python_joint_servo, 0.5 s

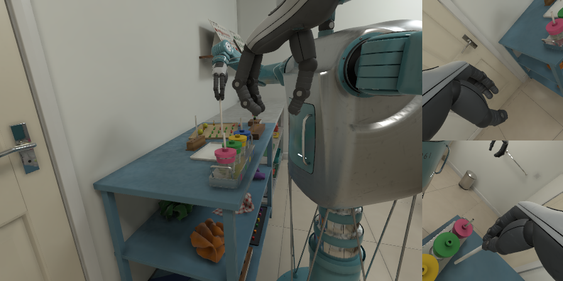R joints 69 79 -35 127 122 -73 -27, 360 -235 292, 3 13 -99, 24 96 14, 0, tips 15 42 125, 21 51 125, 4 56 126. L joints 102 106 -52 138 117 -80 8, 299 337 331, 0 0 -100, -87 50 0, 34, tips 15 -22 124, 21 -71 125, 5 -72 126. Torso joints 273. Base. Camera 382 656 378, 3 -96 -28, -100 -1 -7
right.servo_j([1.204, 1.375, -0.612, 2.215, 2.122, -1.279, -0.467])
right.gripper.move(0.000)
right.move_thumb(0.015, 0.042, 0.125)
right.move_index(0.021, 0.051, 0.125)
right.move_middle(0.004, 0.056, 0.126)
left.servo_j([1.772, 1.849, -0.899, 2.400, 2.035, -1.400, 0.147])
left.gripper.move(0.034)
left.move_thumb(0.015, -0.022, 0.124)
left.move_index(0.021, -0.071, 0.125)
left.move_middle(0.005, -0.072, 0.126)
torso.move(0.273)
base.move(0.000, 0.000, 0.000)

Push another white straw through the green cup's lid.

right.servo_j([1.257, 1.204, -0.632, 2.331, 2.069, -1.299, -0.333])
right.move_thumb(0.014, 0.046, 0.124)
right.move_index(0.020, 0.050, 0.125)
right.move_middle(0.004, 0.052, 0.125)
left.servo_j([1.771, 1.850, -0.901, 2.401, 2.034, -1.397, 0.146])
left.move_thumb(0.015, -0.023, 0.124)
left.move_index(0.021, -0.071, 0.126)
